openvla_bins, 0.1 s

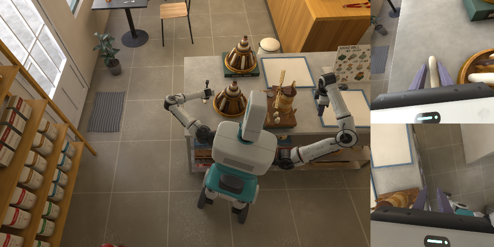R 788 -70 1391, 29 58 77, -31 81 -49, 32. L 156 -239 1955, 0 -8 100, 100 -7 -1, 37. Base. Camera 1565, -4 -53 -85

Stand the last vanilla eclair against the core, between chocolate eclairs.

128 128 128 128 128 128 63 128 129 130 128 128 128 66 128 128 128
